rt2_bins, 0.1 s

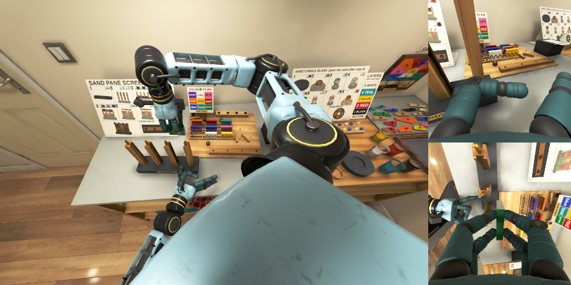R 430 -216 270, 5 -6 -100, 65 -76 8, 7, tips 19 -10 131, 19 13 130, -19 11 131, -19 -12 131. L 326 -193 82, 36 -92 -17, -93 -36 0, 54, tips 19 92 115, 19 22 86, -19 -73 128, -19 92 115. Base. Head -49 55. Camera 100 -55 660, 37 -43 -82, -75 -66 0

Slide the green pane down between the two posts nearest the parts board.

0 127 131 128 128 128 128 255 128 128 128 128 128 128 128 128 128 128 128 128 128 128 128 128 128 128 131 128 128 128 128 128 128 128 128 128 128 128 128 128 128 128 128 128
